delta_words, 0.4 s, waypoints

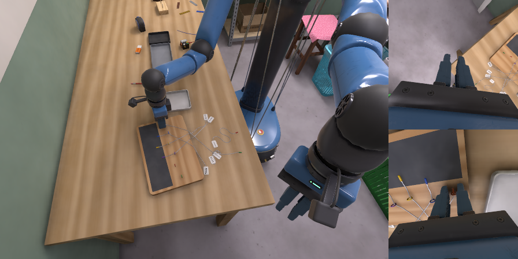R -133 708 475, 0 100 -8, -31 7 95, 18. L 179 409 84, -14 96 -24, -73 7 68, 14. Camera 739, 0 85 53, 100 0 0

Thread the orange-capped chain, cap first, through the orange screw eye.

R left 11 down 3 near 4 tipleft 2 L right 0
